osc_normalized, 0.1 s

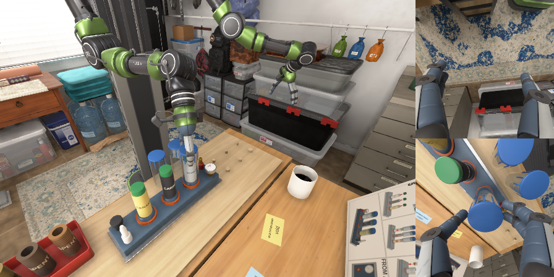R 620 -62 1020, -1 0 -100, -94 35 1, 61, tips 0 -39 146, 12 38 147, -12 39 146. L 442 593 970, 0 0 -100, -100 0 0, 126, tips 0 75 145, 12 -74 147, -12 -74 147. Base. Camera 1014 -248 1383, -68 44 -59, 55 84 -1

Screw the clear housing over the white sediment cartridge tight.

[0.002, 0.002, 0.004, -0.001, -0.002, 0.157, 0.16, 0.000, 0.015, 0.000, 0.000, -0.015, 0.000, 0.000, -0.015, 0.000, 0.000, 0.000, 0.000, 0.000, 0.000, 0.000, -1.00, 0.000, 0.000, 0.000, 0.000, 0.000, 0.000, 0.000, 0.000, 0.000, 0.000, 0.000, 0.000]
